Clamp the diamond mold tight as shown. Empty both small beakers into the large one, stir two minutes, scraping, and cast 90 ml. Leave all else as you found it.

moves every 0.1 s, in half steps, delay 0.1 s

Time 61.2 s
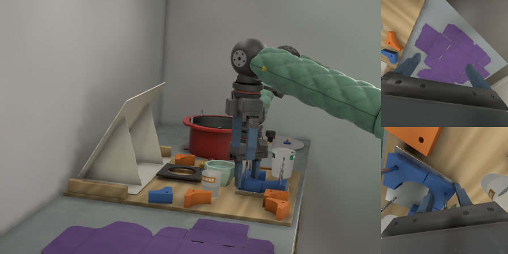C511 R550626697501600500416501446049e592544813 L537580607500600500518500402110e637552535

hold
R501496501
R501490501
R500472500
R501450499
R501424499
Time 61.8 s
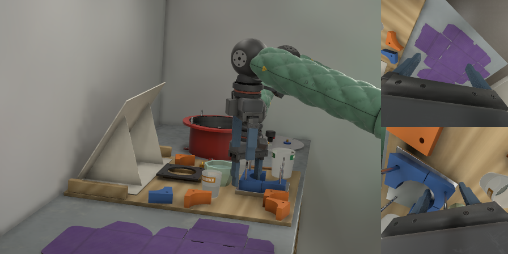C511 R550625697501600500416501446069e592544813 L537580607500600500518500402110e637552535

R497410497500502500500e508470489
R486406492500510500500e505464477
R467422482500524500494e494470463
R440464467500540500500e475486442
R420502455500552500500e463498424
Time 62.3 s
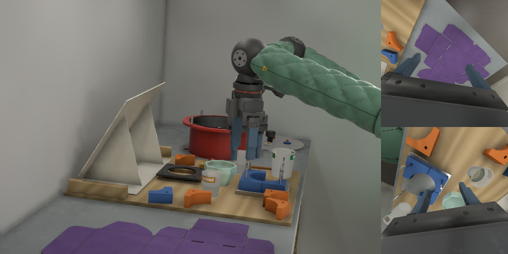C511 R547604695501600500412501453069e595535811 L537579607500600500519500402110e637552535

R410520451500558500500e457506416
R409522453500560503500e457508413
R410522451500560503500e457512407
R412522453500558503500e458518406
R412522453500560503500e459524401
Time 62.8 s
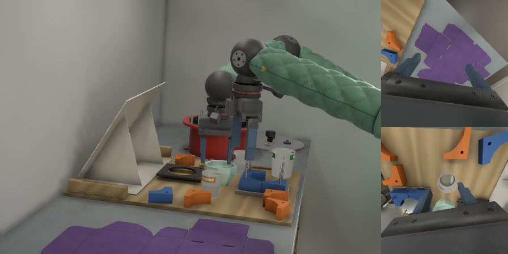C511 R524608683501600500400501501063e587534792 L536580607501600500518500402110e637552535

R409524453500560503500e459528399
R409522453499560501500e462532396
R418522458499554501500
R430522462500548503500
R447522474500536503500
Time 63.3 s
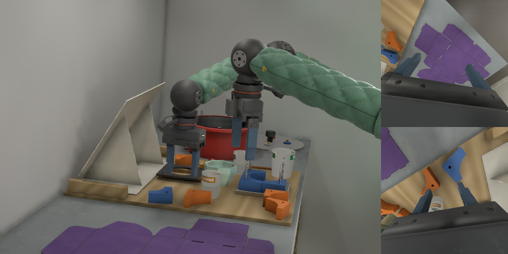C511 R501614670501600500414501551063e579538770 L537580607500600500518500402110e637552535

R467524485500524503500
R483522495500512503500
R494512500
hold
R501496501500500500500
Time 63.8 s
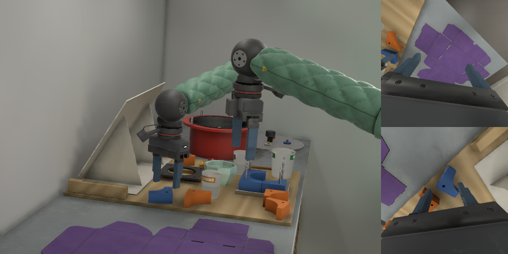C511 R493620666499600500425499566063e576543761 L537580607500600500518500402110e637552535

hold
hold
hold
hold
R503496506
hold
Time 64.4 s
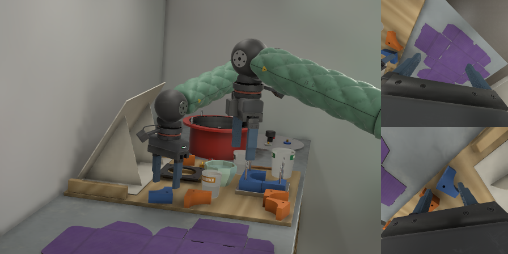C511 R492620666500600500425499566063e576543761 L537580607500600500519500402110e637552535

hold
hold
R503508503
R501522504
R501532504499500499500
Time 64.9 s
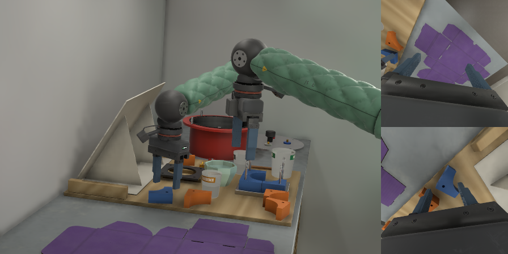C511 R493621666499600500425499566063e576543761 L537580607500600500518500402110e637552535

R503536503
R503532503
R503524503500500500460
R503510503499500501460
R503502503499500501460
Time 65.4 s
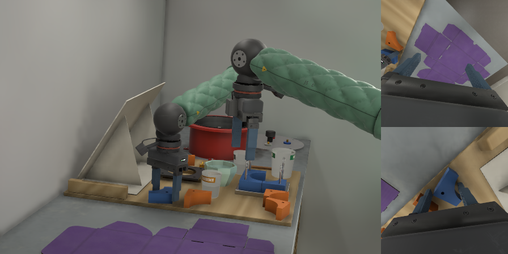C511 R493630667500600500425500566058e574547762 L537580607500600500518500402110e637552535

R503498503500500500460
R503498503500500500490
R501498501500500500490
R501498501500500500490
hold
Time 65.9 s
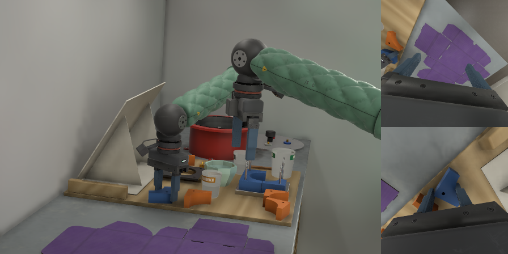C511 R493630667500600500425500566049e574547762 L537580607500600500518500402110e637552535

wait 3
R503478503e498504484
R506454506500498500500e501494487
R517422511499494501500e508476500
R536410521500486500500
R560412536500476500500
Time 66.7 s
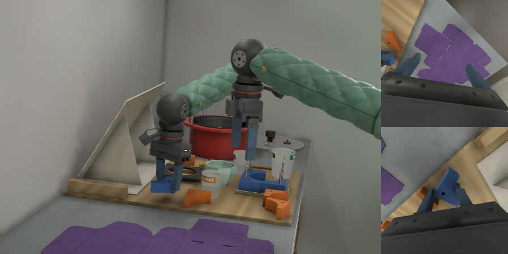C511 R495620668500600499423500564049e576543763 L537580607500600500518500402110e637552535

R580436547500468500500
R592456557499460499500
R598472560500458497500e525488580
R601480560500456497500e528492580
R602480556500458500500e528496578
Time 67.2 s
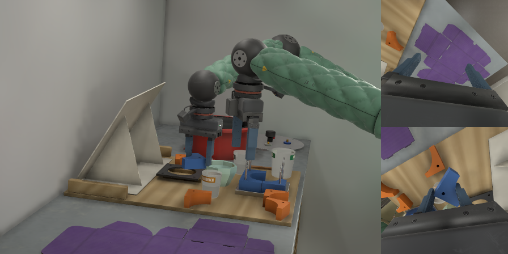C511 R516607680500600499407500537049e585533784 L537580607500600500518500402110e637552535

R602480558500458500500e528502578
R602480558501456499500e529506576
R604480560500456497500e532510576
R604482560500456497500e533512575
R604480560501456499500e535512573
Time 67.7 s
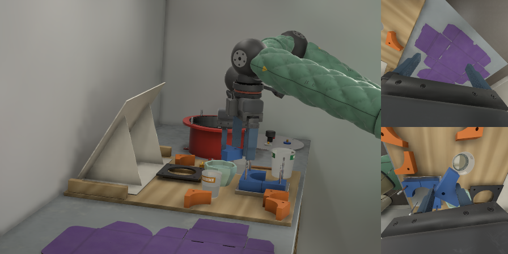C511 R542602695500600499400500499049e595531807 L537580607500600500518500402110e637553535

R604480560501456499500e536516572
R601480557500458500500e537520570
R604480557499456499500e539522569
R598484554500458497500e536522563
R588490550501462499500e533522555
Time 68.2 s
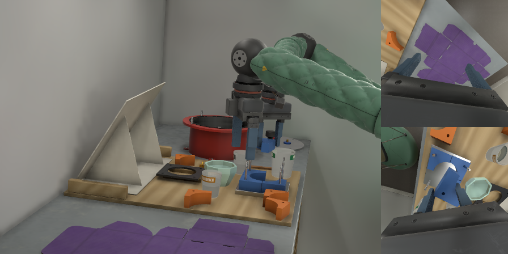C511 R568598709500600499408499462049e608533827 L537580607500600500518500402110e637552535

R561510535501474499500
R538530521501484499500
R516532507
R507522501
R504508499
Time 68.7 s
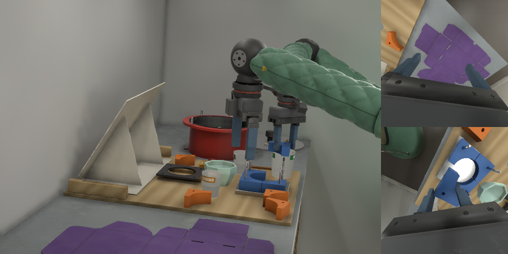C511 R579603716501600500415500447049e613539837 L537580607501600500519500402110e637553535

hold
hold
hold
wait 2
R500498497
R501498496
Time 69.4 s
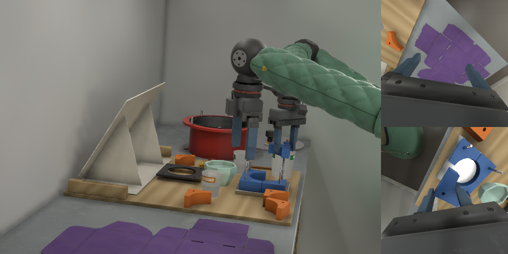C511 R579604716501600500415500447049e613539837 L537580607500600500518500402110e637553535

hold
R503496497
hold
hold
R503506500
R503516500500498503500
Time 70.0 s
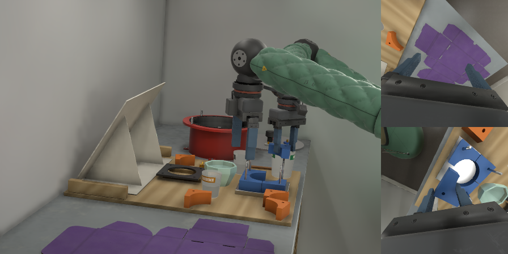C511 R579604715501600500415500447049e612539837 L537580607500600500518500402110e637553535

R503522500
R504520499e490506493
R504524499e489506492
R504528499e486512494
R504542501e482520493
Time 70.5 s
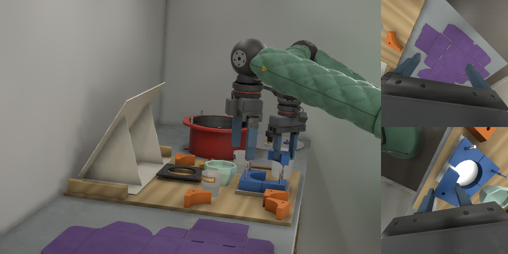C511 R579609715499600500416499446049e612540837 L537580607500600500518500402110e637553535

R504554501e480524495
R504556501e479526490
R504552501e479524490
R506540500e482520490
R506524500e486514492
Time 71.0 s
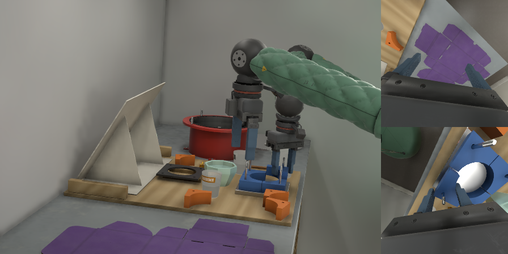C511 R579622715499600500416499446049e609545837 L537580607500600500518500402110e637552535

R506512500e489510492
hold
hold
hold
R503496500500500500500
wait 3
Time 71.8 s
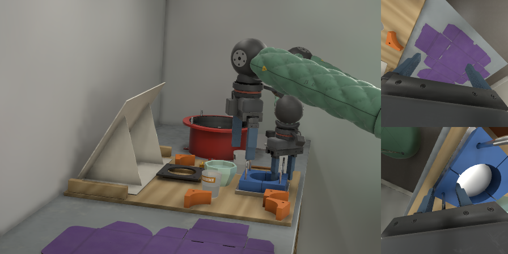C511 R579626715499600500416499446049e608547836 L537580607500600500518500402110e637552535

hold
hold
hold
hold
R503498500500500500520
hold
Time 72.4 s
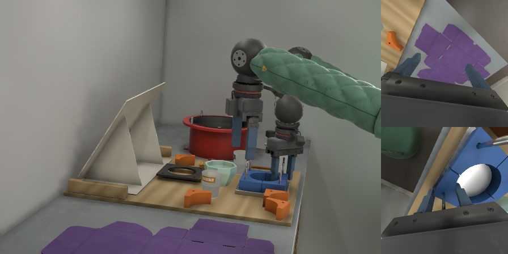C511 R579626715499600500416499446049e608547836 L537580607500600500518500402110e637552535

hold
hold
R501492499
R503474500
R504450499
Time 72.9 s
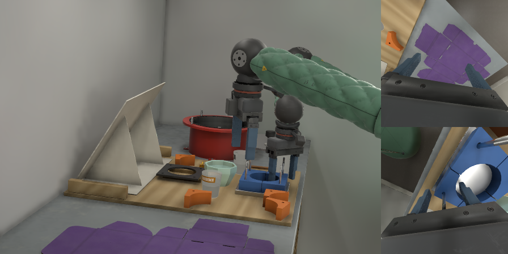C511 R579626715499600500416499446069e608547836 L537580607500600500518500402110e637553535

R503422494e507472490
R501406482500496500509e501462479
R495410451500490500500e481456451
R491436421501484499500e457458421
R488468395501478499500e440466399
